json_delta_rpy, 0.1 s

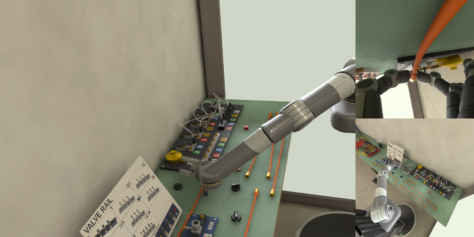R 694 254 44, 33 -81 -48, 94 23 26, 12, tips 0 -21 158, 30 109 169, 0 14 161, -30 109 168. Base. Camera 273 1548 1019, 33 -82 -46, -94 -32 -12

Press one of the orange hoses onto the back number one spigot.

{"arm": {"position": {"x": 0.3, "y": 0.0, "z": 0.1}, "rotation": {"roll": -0.3, "pitch": 0.1, "yaw": 0.0}, "grip": 0.00}}
